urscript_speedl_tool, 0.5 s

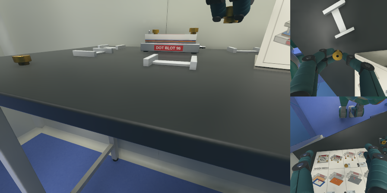R 289 -205 -15, 0 100 0, -77 0 64, 126, tips 0 -75 146, 12 74 147, -12 74 147. L 112 -32 194, 0 100 0, 74 0 67, 16, tips 0 16 145, 12 -19 147, -12 -16 146. Base. Head 40 25. Camera 52, 0 42 91, 100 0 0

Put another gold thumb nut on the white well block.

speedl(in_tool([0.000, 0.000, 0.000, 0.00, 0.00, 0.00]), a=5) # right
rq_move(0) # right
set_thumb([0.000, 0.000, 0.000]) # right
set_index([0.000, 0.000, 0.000]) # right
set_middle([0.000, 0.000, 0.000]) # right
speedl(in_tool([0.144, 0.228, -0.052, 0.00, 0.00, -2.04]), a=5) # left
rq_move(253) # left
set_thumb([0.000, -0.007, -0.004]) # left
set_index([0.000, 0.006, -0.002]) # left
set_middle([0.000, 0.005, -0.001]) # left
set_base([0.000, 0.000, 0.000])
set_head([0.00, 0.00])
